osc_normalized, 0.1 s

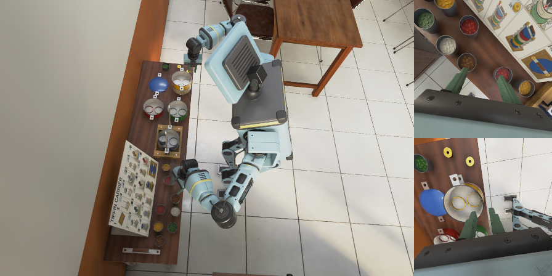R 393 -399 176, 0 0 -100, -100 -8 0, 28. L 428 345 91, 30 19 -94, 55 -84 0, 67. Base. Camera 383 841 1586, -7 -47 -88, -99 -4 10

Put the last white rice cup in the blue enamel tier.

[0.000, 0.000, 0.000, 0.000, 0.000, 0.000, 0.50, -0.012, 0.149, -0.007, -0.020, 0.023, 0.055, -0.23, 0.000, 0.000, 0.000]
